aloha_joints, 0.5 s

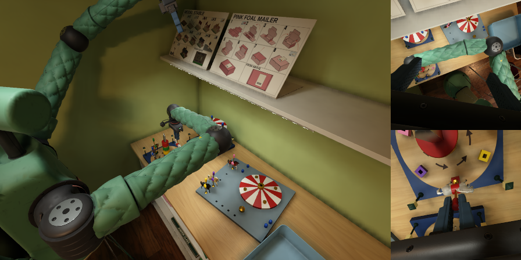R joints 91 12 -102 85 -89 78 -94, 799 139 149, 1 0 -100, 23 97 0, 11. L joints 131 22 -87 75 127 -95 18, 740 -28 833, 12 -33 -94, -71 -69 15, 110. Torso joints 735. Base. Camera 88 -685 968, 60 55 -58, 66 -75 -4
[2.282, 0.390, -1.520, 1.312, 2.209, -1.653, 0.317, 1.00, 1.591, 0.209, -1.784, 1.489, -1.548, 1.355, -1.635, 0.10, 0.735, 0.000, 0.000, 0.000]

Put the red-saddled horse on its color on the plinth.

[2.281, 0.390, -1.521, 1.310, 2.209, -1.654, 0.315, 1.00, 1.587, 0.206, -1.787, 1.483, -1.551, 1.353, -1.638, 0.27, 0.735, 0.000, 0.000, 0.000]
